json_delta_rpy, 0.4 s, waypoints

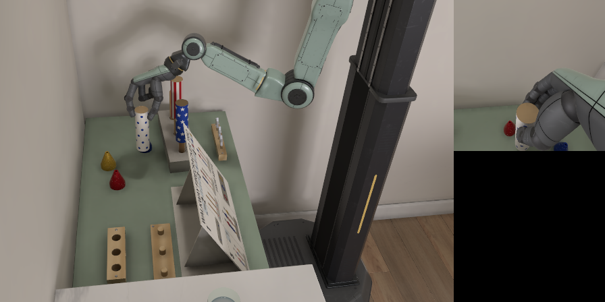R 615 -66 261, 22 41 -88, 89 -46 0, 35, tips 19 27 149, 30 81 150, 8 82 150, -14 51 67. Base. Camera 645 1286 1195, -17 -76 -63, -98 18 5

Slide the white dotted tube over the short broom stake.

{"arm": {"position": {"x": -35.8, "y": -139.5, "z": 41.0}, "rotation": {"roll": -0.4, "pitch": 0.5, "yaw": -25.5}, "grip": 0.17, "thumb": {"thumb_x": 0.5, "thumb_y": 10.6, "thumb_z": -1.9}, "index": {"index_x": -0.7, "index_y": -5.7, "index_z": -1.2}, "middle": {"middle_x": -0.1, "middle_y": -5.9, "middle_z": -1.8}, "ring": {"ring_x": 0.0, "ring_y": 0.0, "ring_z": -0.1}}}
